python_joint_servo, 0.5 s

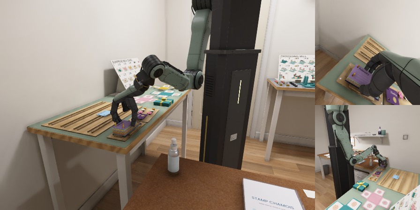R joints -114 10 102 -36 -98 67, -15 497 49, -2 2 -100, 79 62 0, 52, tips 19 20 149, 30 90 150, 8 90 150, -13 52 67. Torso joints 664. Base. Camera -705 721 342, 84 -46 -30, -49 -87 -1
arm.servo_j([-1.985, 0.173, 1.784, -0.624, -1.713, 1.161])
arm.gripper.move(0.052)
arm.move_thumb(0.019, 0.020, 0.149)
arm.move_index(0.030, 0.090, 0.150)
arm.move_middle(0.008, 0.090, 0.150)
arm.move_ring(-0.013, 0.052, 0.067)
torso.move(0.664)
base.move(0.000, 0.000, 0.000)

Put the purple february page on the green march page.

arm.gripper.move(0.061)
arm.move_thumb(0.019, 0.015, 0.149)
arm.move_index(0.031, 0.095, 0.150)
arm.move_middle(0.008, 0.095, 0.150)
